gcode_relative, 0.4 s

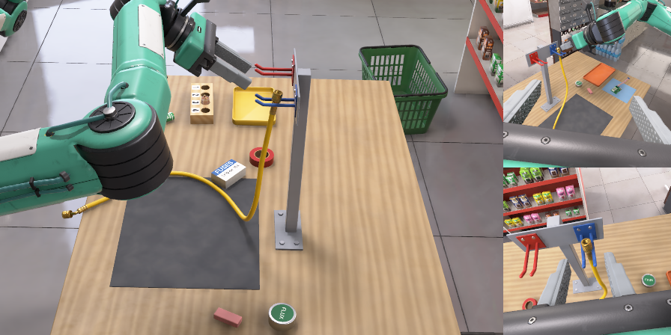R 646 90 415, 81 -9 -57, -11 -99 0, 42. L 383 407 558, 46 -83 -31, -88 -46 -9, 110. Camera 522 -980 1062, 11 78 -62, 99 -11 3

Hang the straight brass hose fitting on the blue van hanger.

T1 G91 G1 X-41.1 Y4.1 Z29.3
T2 G91 G1 X-0.3 Y0.1 Z0.0
